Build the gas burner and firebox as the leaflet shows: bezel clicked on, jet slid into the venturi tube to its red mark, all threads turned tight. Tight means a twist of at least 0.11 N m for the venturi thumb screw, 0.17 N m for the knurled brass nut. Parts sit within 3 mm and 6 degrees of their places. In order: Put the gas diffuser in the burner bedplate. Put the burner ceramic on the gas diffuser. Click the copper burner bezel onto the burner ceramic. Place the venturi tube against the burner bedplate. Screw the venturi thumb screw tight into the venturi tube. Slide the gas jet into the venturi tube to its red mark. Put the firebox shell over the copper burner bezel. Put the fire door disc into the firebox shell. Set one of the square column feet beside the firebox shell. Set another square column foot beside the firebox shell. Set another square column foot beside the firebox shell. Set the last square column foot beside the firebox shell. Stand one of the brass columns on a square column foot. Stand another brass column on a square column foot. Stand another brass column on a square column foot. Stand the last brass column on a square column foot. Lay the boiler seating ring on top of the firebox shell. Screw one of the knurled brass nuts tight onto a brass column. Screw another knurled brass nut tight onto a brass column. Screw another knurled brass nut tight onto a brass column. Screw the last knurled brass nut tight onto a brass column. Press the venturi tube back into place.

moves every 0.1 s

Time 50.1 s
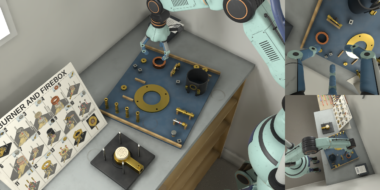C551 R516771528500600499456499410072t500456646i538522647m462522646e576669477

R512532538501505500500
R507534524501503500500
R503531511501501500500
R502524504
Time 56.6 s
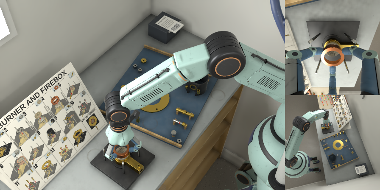C551 R481784417501600500537499407054t500465640i530517638m470518638e554677428

R500507500
R500502500
hold
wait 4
R500500500
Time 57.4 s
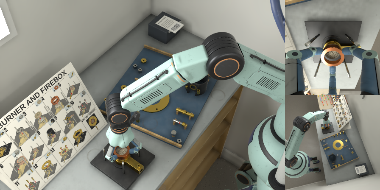C551 R481786417500600500537499407054t500465640i530517638m470518638e553678428

R500502501501500499500
R500504501502500499500
R500504500
R500504500
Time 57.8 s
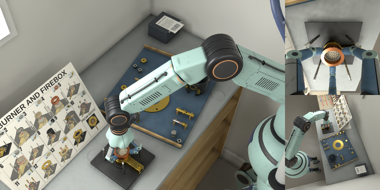C551 R481787417501600501537501407054t500465640i530517638m470518638e553679428

R500505500
R500505500
R500505500t500514494i485492495m514490495
R500504500
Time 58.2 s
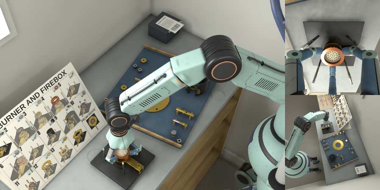C551 R481789417501600501537501407054t500465640i530518638m470518638e552680428

hold
hold
hold
R500501500
R500503500
